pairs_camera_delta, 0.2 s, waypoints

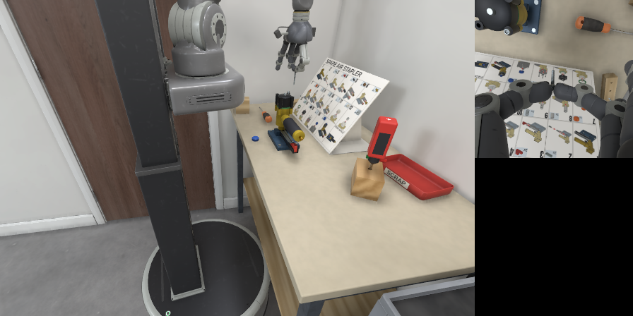R 234 -355 955, 2 83 55, -28 -52 80, 1, tips 0 -15 158, 30 99 175, 0 10 160, -30 102 174. Base. Camera 1295, -1 -84 -54

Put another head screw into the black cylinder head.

position x=-9 y=+13 z=-39 rotation rx=-0.3 ry=+7.9 rz=+5.3 grip=-1 thumb thumb_x=+0 thumb_y=+5 thumb_z=-3 index index_x=+0 index_y=+0 index_z=+0 middle middle_x=+0 middle_y=-7 middle_z=-5 ring ring_x=+0 ring_y=+6 ring_z=-4 | base forward=+0 left=+0 turn_left=+0.0
